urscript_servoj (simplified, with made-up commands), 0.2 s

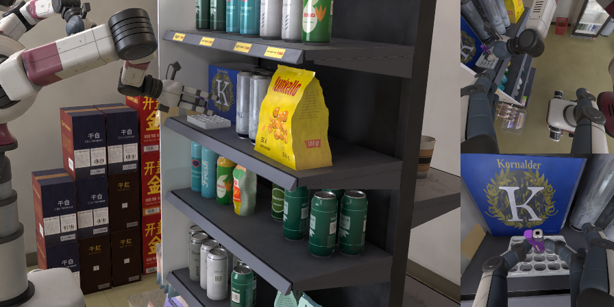R joints 118 31 54 121 25 74 19, 639 -138 319, 94 -5 -34, -1 -99 11, 16, tips 0 -17 144, 23 78 145, 0 17 145, -23 77 145. L joints 130 58 86 132 126 47 -98, 364 45 461, 17 -75 -64, -98 -16 -7, 126, tips 0 76 145, 23 -74 147, 0 -74 147, -23 -74 147. Torso joints 255. Camera -81 -1674 630, 46 85 -27, 88 -47 2
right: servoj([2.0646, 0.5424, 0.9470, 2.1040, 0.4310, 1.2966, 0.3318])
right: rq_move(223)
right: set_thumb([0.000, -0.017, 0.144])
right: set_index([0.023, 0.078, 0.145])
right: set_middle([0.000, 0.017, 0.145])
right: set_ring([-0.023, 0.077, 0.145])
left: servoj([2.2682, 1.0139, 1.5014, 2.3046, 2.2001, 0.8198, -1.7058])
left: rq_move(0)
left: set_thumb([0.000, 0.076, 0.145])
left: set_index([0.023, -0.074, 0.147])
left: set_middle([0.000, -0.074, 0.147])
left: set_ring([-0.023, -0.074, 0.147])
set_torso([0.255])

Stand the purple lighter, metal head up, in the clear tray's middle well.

right: servoj([2.0566, 0.5407, 0.9339, 2.0964, 0.4020, 1.2859, 0.3276])
right: rq_move(252)
right: set_thumb([0.000, -0.014, 0.143])
right: set_index([0.023, 0.079, 0.145])
right: set_middle([0.000, 0.011, 0.143])
right: set_ring([-0.023, 0.078, 0.145])
left: servoj([2.2678, 1.0148, 1.5016, 2.3050, 2.2006, 0.8197, -1.7064])
